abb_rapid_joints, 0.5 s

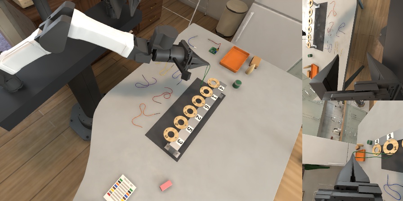R joints 38 59 59 -15 84 -102, 652 137 986, 69 69 -22, -2 -29 -96, 0. L joints 4 -53 146 56 72 104, 232 192 980, 46 -35 -82, -89 -17 -43, 75. Camera 702 -359 1439, -24 46 -85, 83 55 7
T_ROB_R: MoveAbsJ [38.3,59.4,58.6,-15.3,83.9,-102.2], vmax, fine, tool0;
T_ROB_R: g_MoveTo 0.0;
T_ROB_L: MoveAbsJ [4.4,-52.8,146.0,56.2,71.7,104.3], vmax, fine, tool0;
T_ROB_L: g_MoveTo 75.0;

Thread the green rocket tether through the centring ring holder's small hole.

T_ROB_R: MoveAbsJ [38.3,60.9,56.3,-15.0,83.5,-102.6], vmax, fine, tool0;
